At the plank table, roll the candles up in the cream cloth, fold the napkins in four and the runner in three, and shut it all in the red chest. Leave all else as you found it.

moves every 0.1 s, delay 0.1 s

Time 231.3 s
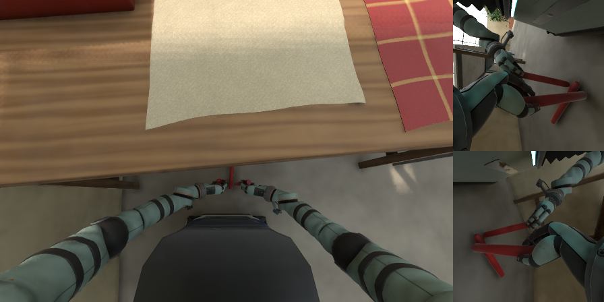C577 R524709263476585548404472502017t513525605i518554605m504555605e572611217 L493709264521586547402516515016t513476604i518449605m503447606e432611227 E500546

R500499500 L500499500
R500500500 L500500500
hold
hold
hold
hold
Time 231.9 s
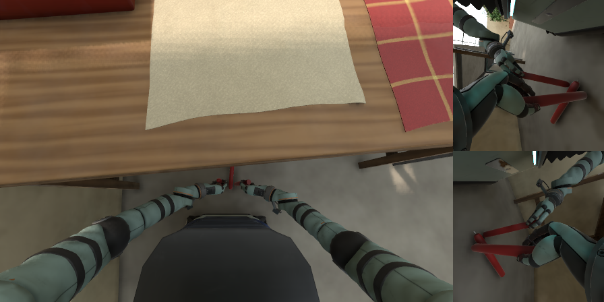C577 R524709263476585548404472502017t513525605i518554605m504555605e571611218 L493710264521586547402516514016t513476604i518449605m503447606e433611227 E500546

hold
R500499500 L500499500
L500500500
hold
R500499499
hold
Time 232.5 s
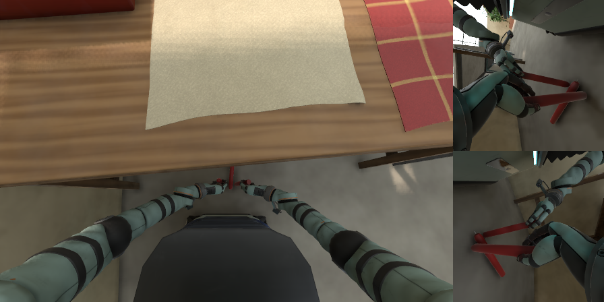C577 R524710263476585548404472502017t513525605i518554605m504555605e571612218 L493710264521586547402516515016t513476604i518449605m503447606e434611227 E500546

Rt502514496i499492497
Rt502515495i499490496
Rt503517494i499489496
Rt503518494m500494498
hold
hold
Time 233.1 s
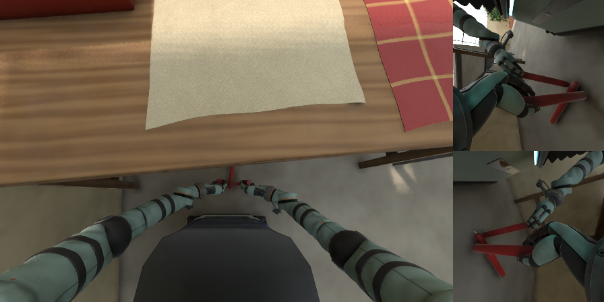C577 R524710263476585548404472502016t513525604i518554605m503555605e571612218 L493710264521586547402516514016t513476604i518449605m503447606e434611227 E500546

Rt502515495i499491497m501495498 L500499499
Rt502513496i499492497
Rt502512497i499492498m501496499 L500499500
R500498500t502514496i500491497m500495498
Rt502512497i500492498m500496499
